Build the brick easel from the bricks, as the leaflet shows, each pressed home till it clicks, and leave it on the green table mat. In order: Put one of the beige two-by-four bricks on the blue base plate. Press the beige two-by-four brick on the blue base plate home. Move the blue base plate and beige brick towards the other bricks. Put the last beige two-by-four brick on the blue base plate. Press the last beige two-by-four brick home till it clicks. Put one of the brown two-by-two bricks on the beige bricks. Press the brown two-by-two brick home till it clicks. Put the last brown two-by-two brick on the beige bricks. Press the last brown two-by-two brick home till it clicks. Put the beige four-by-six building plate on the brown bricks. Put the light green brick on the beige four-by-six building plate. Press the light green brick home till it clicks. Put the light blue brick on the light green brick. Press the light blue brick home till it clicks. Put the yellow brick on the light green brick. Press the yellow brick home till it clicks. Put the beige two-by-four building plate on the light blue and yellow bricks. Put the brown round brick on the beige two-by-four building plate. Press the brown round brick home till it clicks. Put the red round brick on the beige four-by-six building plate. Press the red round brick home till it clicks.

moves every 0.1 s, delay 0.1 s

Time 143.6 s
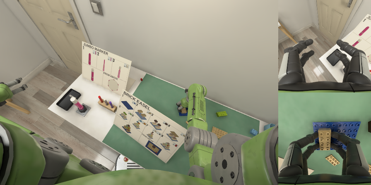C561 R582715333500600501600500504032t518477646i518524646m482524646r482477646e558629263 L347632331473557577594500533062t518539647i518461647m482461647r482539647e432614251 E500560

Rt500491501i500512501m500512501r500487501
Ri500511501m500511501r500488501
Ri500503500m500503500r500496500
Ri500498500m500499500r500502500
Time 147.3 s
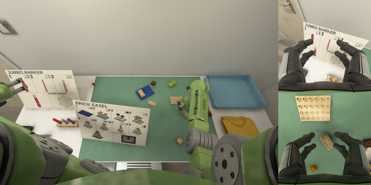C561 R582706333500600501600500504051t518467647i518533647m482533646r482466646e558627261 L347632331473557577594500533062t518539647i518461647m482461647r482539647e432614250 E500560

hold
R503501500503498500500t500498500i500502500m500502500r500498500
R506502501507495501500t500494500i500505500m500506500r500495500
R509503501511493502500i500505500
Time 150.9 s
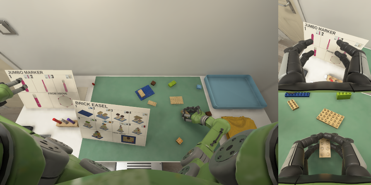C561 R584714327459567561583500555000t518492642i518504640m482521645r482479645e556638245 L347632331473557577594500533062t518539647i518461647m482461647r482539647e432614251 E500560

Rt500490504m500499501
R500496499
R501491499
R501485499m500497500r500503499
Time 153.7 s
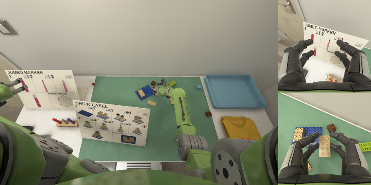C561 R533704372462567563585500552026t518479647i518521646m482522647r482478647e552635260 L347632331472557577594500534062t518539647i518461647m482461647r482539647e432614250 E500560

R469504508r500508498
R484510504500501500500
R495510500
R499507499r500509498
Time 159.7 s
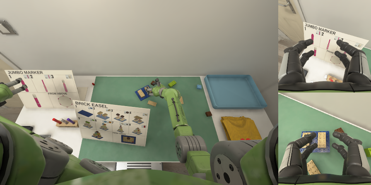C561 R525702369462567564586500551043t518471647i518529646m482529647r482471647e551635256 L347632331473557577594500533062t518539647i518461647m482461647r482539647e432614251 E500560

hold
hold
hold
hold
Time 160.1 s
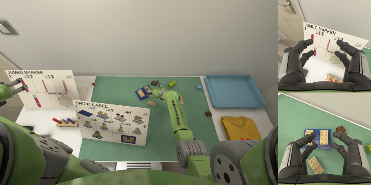C561 R525702367462567564586500551043t518471647i518529646m482529647r482471647e551635254 L347633331473557577594500533062t518539647i518461647m482461647r482539647e432614250 E500560

R513499498500501500500t500495500i500505500m500505500r500495500
R527500498500503500500t500491500i500509500m500509500r500490500
R542501499499505500500
R551501499498506499500
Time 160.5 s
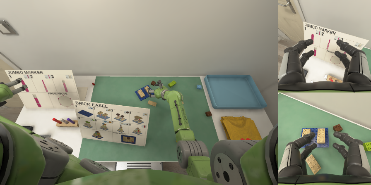C561 R530702367463567564587500550052t518466647i518533646m482534647r482467647e551635253 L347632331473557577594500533062t518539647i518461647m482461647r482539647e432614251 E500560

R555501497498506499500
R557501494498506500500
R557500492498507500500i500501500m500501500
R556499489499507500500
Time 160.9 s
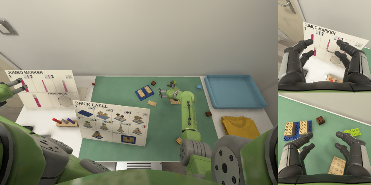C561 R553703365468569565591501542060t518462647i518538646m482538647r482461647e554635253 L347633331473557577594500533062t518539647i518461647m482461647r482539647e432614250 E500560

R555499486499506500500
R554500483499506499500
R553499481499506499500
R553498479500506500500
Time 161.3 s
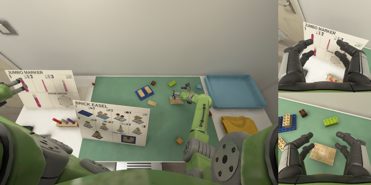C561 R576702360474570567594502534061t518462647i518539646m482539647r482461647e558635253 L347632331473557577594500533062t518539647i518461647m482461647r482539647e432614251 E500560

R552498476500506500500
R550498473500506499500
R548497470500506499500
R547496468501506500500
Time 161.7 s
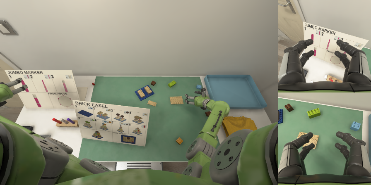C561 R598702350480569569597502526061t518462647i518539646m482539647r482461647e561635252 L347632331473557577594500533062t518539647i518461647m482461647r482539647e432614250 E500560

R545496465501506499500
R543497463501506499500
R539499465501505499500
R534502469501505499500
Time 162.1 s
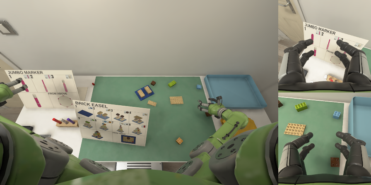C561 R618700336486568572598501518061t518462647i518539646m482539647r482461647e565634250 L347632331473557577594500533062t518539647i518461647m482461647r482539647e432614251 E500560

R521510480501503499500
R508517492
R501513498
hold
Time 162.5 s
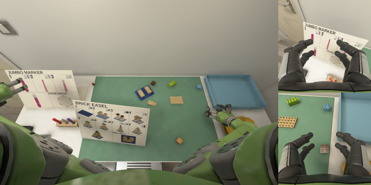C561 R627704327490567574599500514061t518462647i518539646m482539647r482461647e569635249 L347632331473557577594500533062t518539647i518461647m482461647r482539647e432614251 E500560

R500500499
hold
R500501499t500503500i500497500m500497500r500503500
R499509498t500509500i500492500m500492500r500508500
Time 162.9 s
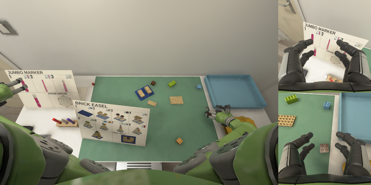C561 R627705327490567574599500514061t518462647i518539646m482539647r482461647e569635249 L347632331473557577594500533062t518539647i518461647m482461647r482539647e432614251 E500560

R498518497t500512500i500488500m500488500r500512500
R499521498t500513500i500488500m500488500r500512500
R500518498t500506500i500489500m500489500r500511500
R500510499500500500500t500505500i500495500m500495500r500506500
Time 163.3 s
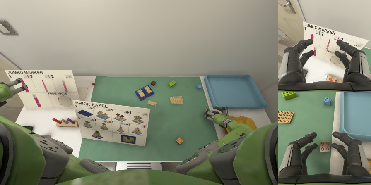C561 R627710327490567574599500514042t518472647i518530646m482530647r482470647e570637250 L347632331473557577594500533062t518539647i518461647m482461647r482539647e432614251 E500560

Rt500502499i500499500r500502499
Rt500507498i500494498m500493497r500508497
Rt500510497i500487496m500486495r500515495
Rt500512496i500483494m500481493r500519493
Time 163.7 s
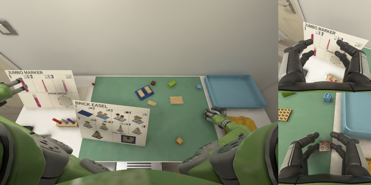C561 R627714326490567574599500514026t518480646i518522646m482523646r482478646e571637250 L347632331473557577594500533062t518539647i518461647m482461647r482539647e432614251 E500560

Rt500495502i500504502m500499501r500501501
hold
hold
Ri500504501
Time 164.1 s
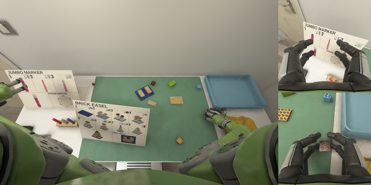C561 R627714326490567574599500514019t518482646i518517645m482523647r482477647e571637250 L347632331473557577594500533062t518539647i518461647m482461647r482539647e432614251 E500560

R500499499m500497500
R500496499r500503499
R500491499m500496499
R500485499r500504499
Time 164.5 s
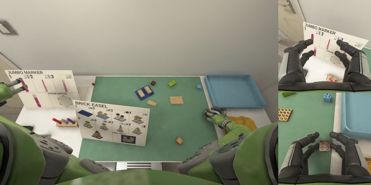C561 R627714326490567574599500514026t518479647i518521646m482523647r482477647e571637250 L347632331473557577594500533062t518539647i518461647m482461647r482539647e432614251 E500560

R500481499
R500481499r500504499
R500484499m500496498
R500490500r500505498
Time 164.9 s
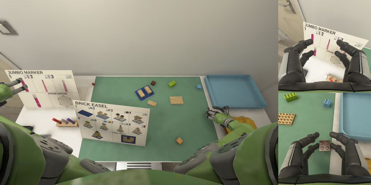C561 R627706326490567574599500514026t518479647i518521646m482522647r482478647e568636249 L347632331472557577594500534062t518539647i518461647m482461647r482539647e432614251 E500560

Rm500495498
hold
Rr500505499
R499499500
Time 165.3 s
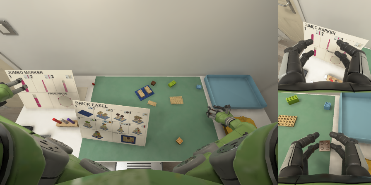C561 R626704326490567574599500514026t518479647i518521646m482522647r482478647e568635249 L347632331473557577594500533062t518539647i518461647m482461647r482539647e432614251 E500560

R492500507499499500500
R483501516498498501500m500494499r500506499
R473503525497497501500
R465504531496496501500r500506498
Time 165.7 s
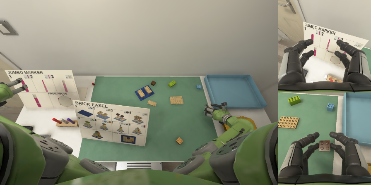C561 R622705331488568572599501516026t518479647i518521646m482522647r482478647e567635250 L347632331472557577594500533062t518539647i518461647m482461647r482539647e432614251 E500560

R460503534496496501500r500507498
R458502533496496500500
R457502531497496500500m500493498
R455501529498496500500
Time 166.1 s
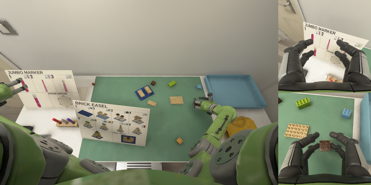C561 R605706345484573566598503521026t518479647i518521646m482522647r482478647e564635252 L347632331472557577594500534062t518539647i518461647m482461647r482539647e432614250 E500560

R454500527498496500500
R453499525499496499500r500507498
R452499522499496499500m500492498
R451499520500496500500
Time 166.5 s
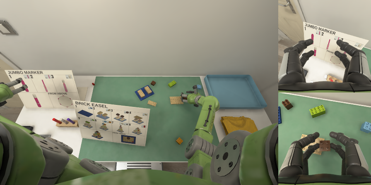C561 R585707357481575563596502527026t518479647i518521646m482522647r482478647e560634255 L347632331472557577594500534062t518539647i518461647m482461647r482539647e432614251 E500560

R450497518501496500500r500508498
R449497516501496500500
R449496514502495500500m500492498
R448495511502495500500
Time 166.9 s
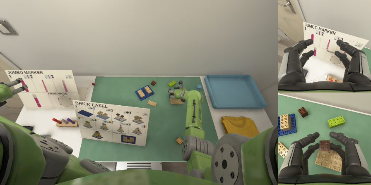C561 R563706365478575562595501532026t518479647i518521646m482522647r482478647e556634256 L347632331472557577594500534062t518539647i518461647m482461647r482539647e432614250 E500560

R448494508502495500500
R447494506503495501500
R447494504503495501500m500491497
R448494502503495502500r500509497
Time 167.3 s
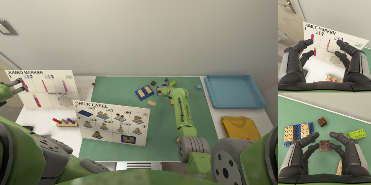C561 R540704369474573563592500538026t518479647i518521646m482522647r482478647e552634257 L347633331473557577594500534062t518539647i518461647m482461647r482539647e432614250 E500560

R448493499504495502500
R448492496504495502500
R449491495503494502500
R454493495503495502500
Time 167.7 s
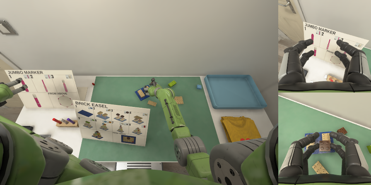C561 R518701369468570564589499545026t518479647i518521646m482522647r482478647e549633256 L347633331473557577594500534062t518539647i518461647m482461647r482539647e432614250 E500560

R467500496503496502500
R482508497m500490497
R493509498r500510497
R499506499
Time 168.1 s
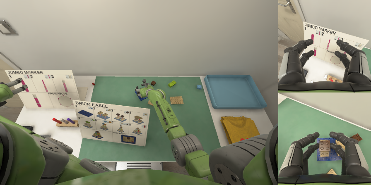C561 R505702368465567565587499549026t518479647i518521646m482522647r482478647e547634257 L347633331473557577594500534062t518539647i518461647m482461647r482539647e432614251 E500560

R501503499
R501502499
hold
R501500499
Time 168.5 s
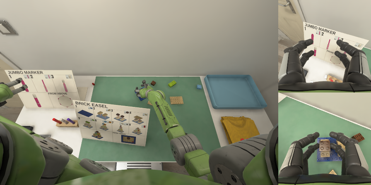C561 R505703368464567565587500549026t518479647i518521646m482522647r482478647e546634258 L347632331473557577594500533062t518539647i518461647m482461647r482539647e432614250 E500560

hold
Rm500489497
hold
R502501499500499501500r500511497
R502504498
R502505498
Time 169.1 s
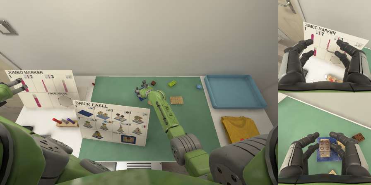C561 R505704368463567564587500549026t518479647i518521646m482521647r482478647e546634258 L347633331473557577594500533062t518539647i518461647m482461647r482539647e432614250 E500560

R501505499
R501505499
R501505499
hold
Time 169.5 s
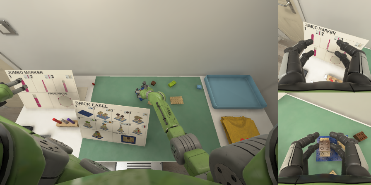C561 R505707368463567564587500550026t518479647i518521646m482521647r482478647e546635258 L347633331473557577594500533062t518539647i518461647m482461647r482539647e432614250 E500560

Rm500489497
Rr500512497
hold
Rt500498500i500503500m500491498r500509497
Rt500492499i500508500m500498498r500503497
Ri500508500m500500498r500501497
Rt500495500m500501498r500500498
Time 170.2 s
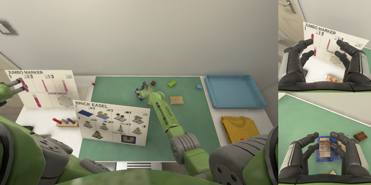C561 R505707368463567565587500549032t518476647i518524647m482522647r482478646e546635259 L347633331473557577594500533062t518539647i518461647m482461647r482539647e432614251 E500560

Rm500502499r500499499
Rm500502500r500498500
Rm500503501r500497501
Rm500505502r500495502
Rr500495502
